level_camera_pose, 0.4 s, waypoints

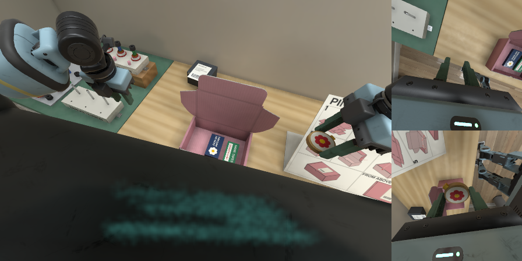R 290 325 175, -22 97 5, -22 0 -97, 56. L -223 380 352, -1 98 18, 97 5 -25, 32. Base. Head 16 58. Camera 611, 0 85 53, 100 0 0
R572581294478597505478500403056 L444595338499598518597505475032 B500500500 E500500

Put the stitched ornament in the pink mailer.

R537595309478597505477500403053
